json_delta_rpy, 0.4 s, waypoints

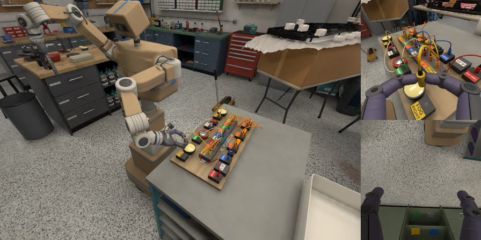R 429 -291 1225, 2 0 -100, 0 100 0, 126, tips 0 -74 146, 0 74 147. L 224 520 997, -82 40 -40, 47 88 -8, 8, tips 0 13 130, 0 -11 130. Base. Camera 706 846 1551, -64 -48 -60, -60 80 0

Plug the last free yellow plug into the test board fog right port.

{"right": {"position": {"x": 0.1, "y": 0.8, "z": 0.2}, "index": {"index_x": 0.0, "index_y": -0.1, "index_z": 0.0}}, "left": {"position": {"x": 0.4, "y": 0.4, "z": -71.2}, "rotation": {"roll": 0.6, "pitch": 1.8, "yaw": 0.0}, "grip": 0.00, "thumb": {"thumb_x": 0.0, "thumb_y": -15.0, "thumb_z": -11.0}, "index": {"index_x": 0.0, "index_y": 21.0, "index_z": -13.0}}, "base": {"forward": 0.1, "left": 0.0, "turn_left": 0.0}}
